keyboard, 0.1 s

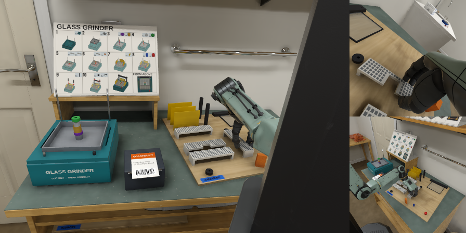R 292 464 736, 0 100 0, 96 0 29, 35, tips 19 28 149, 31 81 150, 9 82 150, -13 48 77. Base. Camera 509, 2 44 90, 100 -5 0

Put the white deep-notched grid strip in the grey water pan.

> x15 index 0 -2 -1 ring 0 0 -1
